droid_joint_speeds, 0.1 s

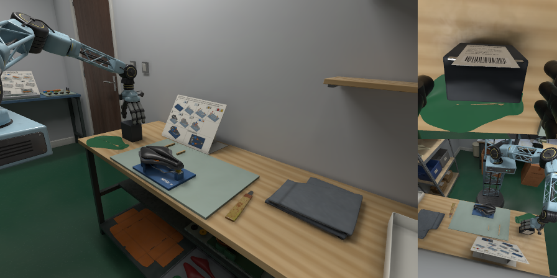R joints -57 73 -60 73 63 68 91, 791 370 139, -1 0 -100, -13 -99 0, 140, tips 0 -83 176, 30 80 179, 0 80 179, -30 80 178. Torso joints 584. Base. Camera -36 -726 514, 79 50 -36, 55 -84 4

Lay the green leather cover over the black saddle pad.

[-0.26, -0.13, -0.05, 0.51, 0.08, -0.13, -0.30, 0.15, 0.000, 0.030, 0.000, 0.000, -0.040, 0.000, 0.000, -0.040, 0.000, 0.000, -0.040, 0.000, -0.009, 0.000, 0.000, 0.00]
